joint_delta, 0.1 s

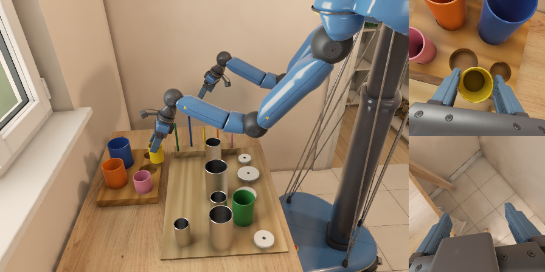R joints 0 21 93 0 -85 8, 660 -215 884, 49 0 -87, -12 -99 -6, 94. L joints 5 29 82 -11 -86 -158, 685 309 888, 40 22 -89, 48 -88 0, 57. Torso joints 644. Base. Camera 95 1162 1587, 33 -77 -55, -93 -36 -5

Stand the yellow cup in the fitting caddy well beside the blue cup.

R500500501500500500500 L478552413507538490491 B500500500
